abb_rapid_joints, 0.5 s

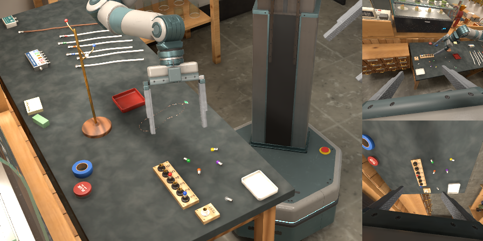R joints 51 41 -57 111 -134 79 31, 674 -188 973, 48 18 -86, -44 90 -6, 128. L joints 52 44 -21 109 -90 89 2, 624 214 1206, 28 -68 -68, -77 -58 26, 128. Torso joints 818. Camera 1711 186 1898, -73 -26 -64, -27 96 -8
T_ROB_R: MoveAbsJ [50.5,40.7,-56.5,110.8,-134.5,79.4,30.7], vmax, fine, tool0;
T_ROB_R: g_MoveTo 128.0;
T_ROB_L: MoveAbsJ [51.6,44.3,-21.4,109.4,-89.7,89.4,1.8], vmax, fine, tool0;
T_ROB_L: g_MoveTo 128.0;
Set_torso [817.5];

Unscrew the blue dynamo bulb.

T_ROB_R: MoveAbsJ [52.4,38.3,-60.6,108.4,-137.1,79.9,32.7], vmax, fine, tool0;
T_ROB_L: MoveAbsJ [51.5,44.3,-21.3,109.4,-89.7,89.4,1.8], vmax, fine, tool0;
